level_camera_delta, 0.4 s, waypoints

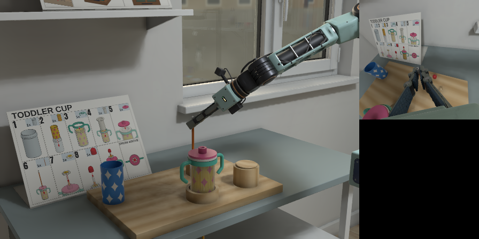R 40 355 1305, -71 63 33, 42 0 91, 7. Camera 1362, 0 25 97, 100 2 0

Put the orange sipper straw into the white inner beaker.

R502438488500500500501
